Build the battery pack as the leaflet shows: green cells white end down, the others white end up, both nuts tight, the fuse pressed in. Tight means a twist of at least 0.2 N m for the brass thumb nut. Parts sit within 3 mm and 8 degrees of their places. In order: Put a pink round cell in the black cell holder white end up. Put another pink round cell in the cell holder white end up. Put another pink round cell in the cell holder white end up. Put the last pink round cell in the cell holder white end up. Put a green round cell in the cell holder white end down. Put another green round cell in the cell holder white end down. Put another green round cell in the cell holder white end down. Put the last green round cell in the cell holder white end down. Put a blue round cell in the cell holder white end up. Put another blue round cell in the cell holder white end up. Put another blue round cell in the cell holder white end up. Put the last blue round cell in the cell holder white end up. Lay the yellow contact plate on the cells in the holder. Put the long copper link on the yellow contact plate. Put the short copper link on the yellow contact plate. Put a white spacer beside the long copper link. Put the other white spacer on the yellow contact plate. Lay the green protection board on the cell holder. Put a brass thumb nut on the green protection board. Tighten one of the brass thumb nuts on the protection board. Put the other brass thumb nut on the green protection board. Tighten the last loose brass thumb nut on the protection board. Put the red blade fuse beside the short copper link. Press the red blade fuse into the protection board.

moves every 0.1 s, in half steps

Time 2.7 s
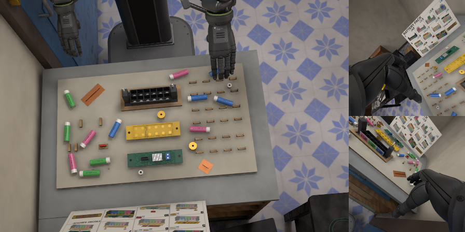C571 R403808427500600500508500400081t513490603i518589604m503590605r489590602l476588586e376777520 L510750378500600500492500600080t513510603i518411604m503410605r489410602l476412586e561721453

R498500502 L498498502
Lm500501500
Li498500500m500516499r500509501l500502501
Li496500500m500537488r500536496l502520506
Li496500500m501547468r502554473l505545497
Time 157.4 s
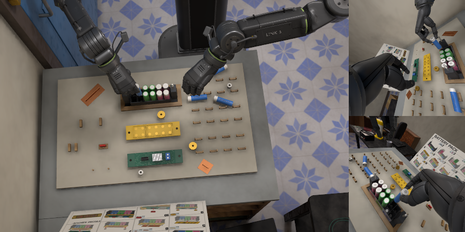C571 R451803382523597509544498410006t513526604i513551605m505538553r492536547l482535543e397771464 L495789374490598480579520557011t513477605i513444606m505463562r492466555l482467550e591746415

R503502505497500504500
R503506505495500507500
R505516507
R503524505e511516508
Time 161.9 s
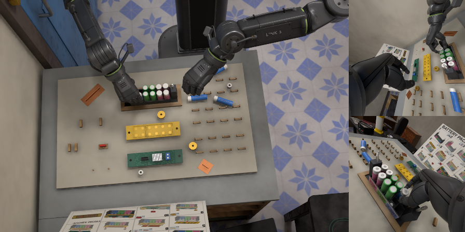C571 R451822382520598507544497410012t513522604i513555606m505538553r492536547l482535543e402778468 L495789374490598480579520557011t513477605i513444606m505463562r492466555l482467550e591746415

R502478502t500501500m500497505r500500504l500499504
R499462504495504503500m500499504r500500502
R497446506489512504500r500500502
R490438510478520508500m500500502l500500501
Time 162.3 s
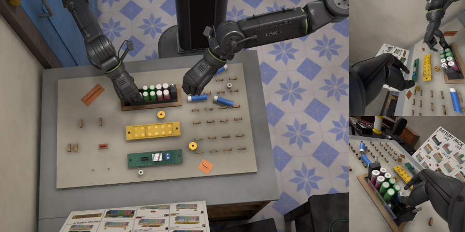C571 R451817382519598504542495409011t513523604i513556606m506536558r492535552l482533547e401776469 L495789374490598480579520557011t513477605i513444606m505463562r492466555l482467550e591746415

R484434517469530512500m500500502l500500501
R478436520467532514500r500500502l500500501
R476440520467530514500m500500502l500500501
R477458516473524513500l500500501
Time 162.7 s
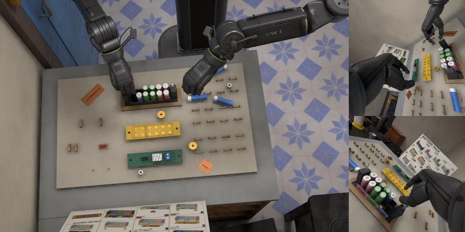C571 R447806384511598484528482406010t513523604i513556606m506536560r492534554l482533548e401777479 L495789374490598480579520557011t513477605i513444606m505463562r492466555l482467550e591746415

R481482513482516509500m500500502r500500501l501499502
R488498508491510506500
hold
R499502504
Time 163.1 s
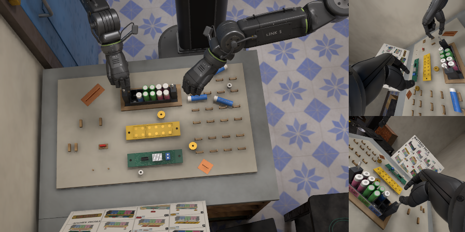C571 R444804385506597476522475406010t513523604i513556606m506536562r492534555l482532550e404779484 L495789374490598480579520557011t513477605i513444606m505463562r492466555l482467550e591746415

hold
hold
hold
R502494502 L502494502
R502480502e504486499 L502480502e500482500
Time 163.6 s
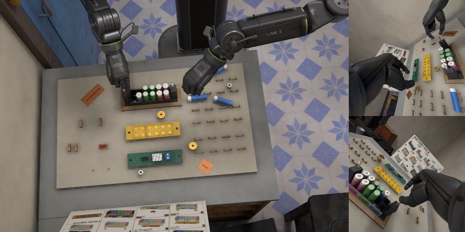C571 R444804385505597476521475405010t513523604i513556606m506536562r492534555l482532550e404779484 L495789374490598480579520557011t513477605i513444606m505463562r492466555l482467550e591746415

R502462502e502468498 L502462502e500464500
R502446502e500452498 L502446502e500450500
R502440502e499446496 L502440502e500444500
R502442502e500446498 L502442502e500444500
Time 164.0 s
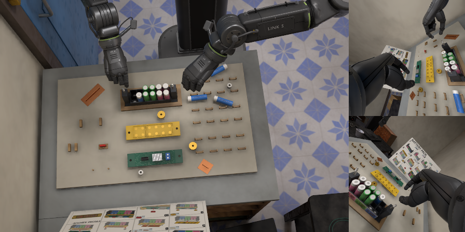C571 R444796385505597476521475405010t513523604i513556606m506536562r492534555l482532550e404772484 L495781374490598480579520557011t513477605i513444606m505463562r492466555l482467550e591739415

R502454502e504450501 L502454502e500450502
R502472502 L502472502
hold
hold
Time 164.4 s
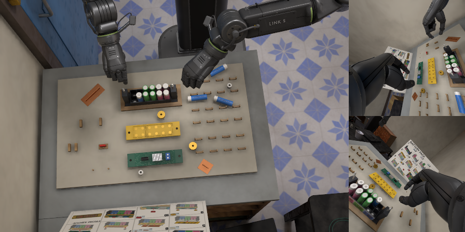C571 R444791385505597476521475405010t513523604i513556606m506536562r492534555l482532550e404766484 L495776374490598480579520557011t513477605i513444606m505463562r492466555l482467550e591733415

hold
R513502507t500498500i500501499
R530508512499498504500
R553516520500496508500
R572524526502494513500
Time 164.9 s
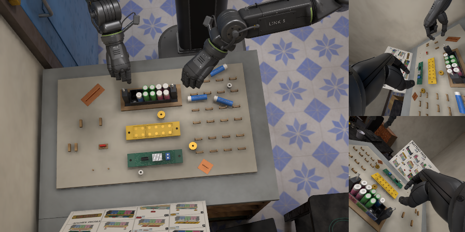C571 R448793386504597476523476406012t512521604i513557605m506536562r492534555l482532550e407768485 L495776374490598480579520557011t513477605i513444606m505463562r492466555l482467550e591733415

R596534533503492517500
R611540538504490521500
R622542542503490525500
R626544545503488529500
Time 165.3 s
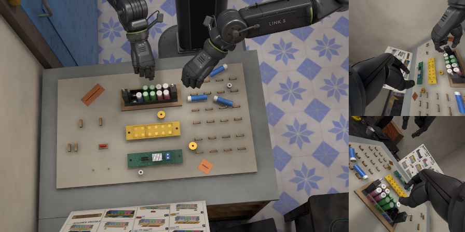C571 R462798391495597478529480406013t512521604i513557605m506536562r492534555l482532550e419776484 L495776374490598480579520557011t513477605i513444606m505463562r492466555l482467550e591733415

R628544545502488531500
R626544545502488533500
R626544545502488533500
R626544545500488533500
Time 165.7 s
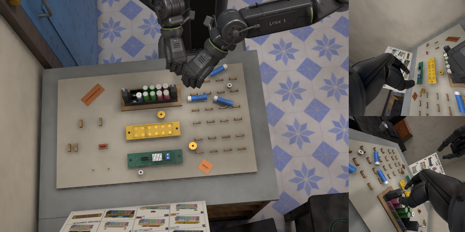C571 R485807399477595478538488408013t512521604i513557605m506536562r492534555l482532550e436783484 L495776374490598480579520557011t513477605i513444606m505463562r492466555l482467550e591732415

R626542545500488533500
R626544545498490532500
R623546546498490530500
R622546546497492526500
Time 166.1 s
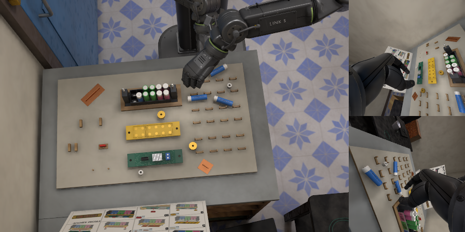C571 R505815406461589476545496411013t512521604i513557605m506536562r492534555l482532550e453785485 L495776374490598480579520557011t513477605i513444606m505463562r492466555l482467550e591732415

R611544540498492520500e577498482
R591542534497494516500e554500462
R563540524498496510500e526502452
R538536515e509502453
